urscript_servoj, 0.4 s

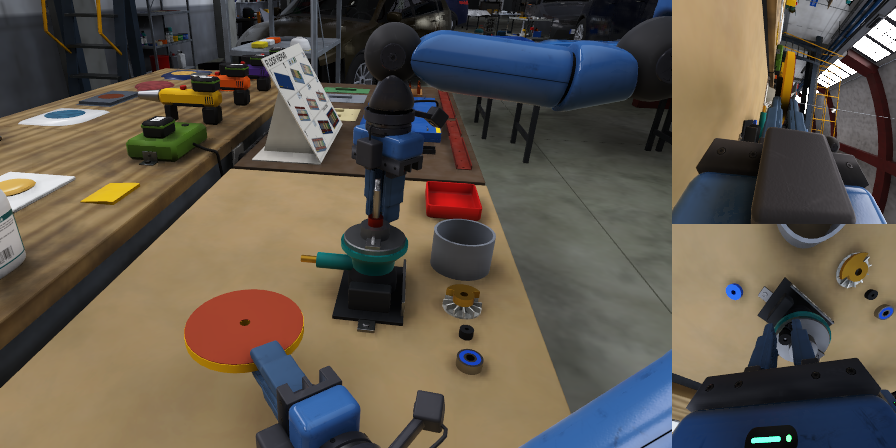R joints -15 15 81 0 -96 -48, 514 -98 123, 1 0 -100, -89 45 -1, 24. L joints 29 9 39 107 -72 -45, 523 230 95, 80 -59 0, 0 0 100, 10. Torso joints 845. Base. Camera 336 523 416, 34 -83 -44, -92 -39 1
servoj([-0.2664, 0.2602, 1.4201, -0.0024, -1.6744, -0.8414]) # right
rq_move(191) # right
servoj([0.5084, 0.1524, 0.6795, 1.8700, -1.2614, -0.7858]) # left
rq_move(227) # left
set_torso([0.845])
set_base([0.000, 0.000, 0.0000])

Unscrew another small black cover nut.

servoj([-0.2630, 0.2707, 1.4042, -0.0009, -1.6695, -1.2131]) # right
rq_move(223) # right
servoj([0.5089, 0.1539, 0.6759, 1.8723, -1.2643, -0.7883]) # left
rq_move(255) # left
set_base([0.000, 0.000, -0.0001])
